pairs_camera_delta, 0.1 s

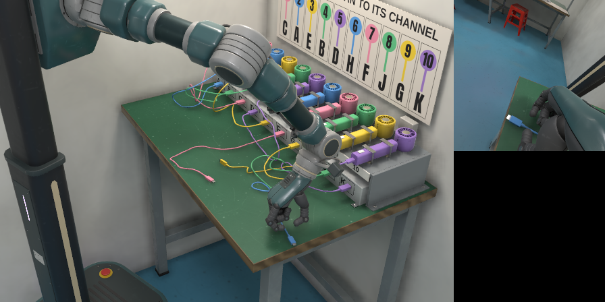R 148 185 1301, 12 91 39, -94 23 -24, 11, tips 17 28 106, 17 66 108, 6 43 74, -10 41 66, -22 39 60. Base. Camera 892, 0 -83 -55

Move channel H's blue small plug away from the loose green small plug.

position x=+1 y=+7 z=+3 rotation rx=-0.2 ry=+0.3 rz=+0.3 grip=-1 thumb thumb_x=+0 thumb_y=+0 thumb_z=+0 index index_x=+0 index_y=+0 index_z=-1 middle middle_x=+0 middle_y=+0 middle_z=+0 ring ring_x=+0 ring_y=+0 ring_z=+0 little little_x=+0 little_y=+0 little_z=+0 | base forward=+0 left=+0 turn_left=+0.0
